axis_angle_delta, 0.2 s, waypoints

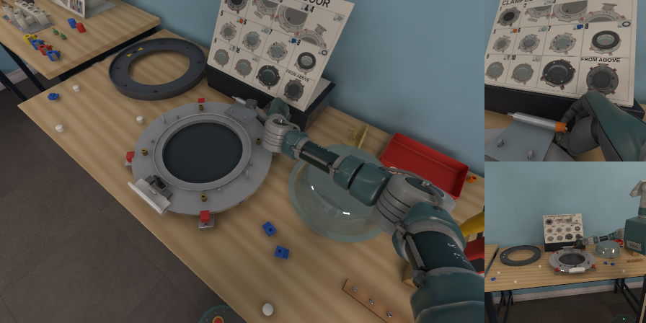R 731 13 865, 52 44 -73, 82 -51 27, 6, tips 14 31 124, 16 60 126, 7 45 63, -10 43 56, -22 42 51. Base. Camera 126 7 1440, 56 7 -82, 13 -99 0

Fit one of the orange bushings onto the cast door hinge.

position: -0.1 0.0 0.0; gripper: 0.7; thumb: 0.0 -0.2 0.0; index: 0.0 0.2 0.0; middle: 0.0 0.0 0.1; ring: 0.0 -0.1 0.1; little: 0.0 0.0 0.0
base: 0.0 0.0 0.0
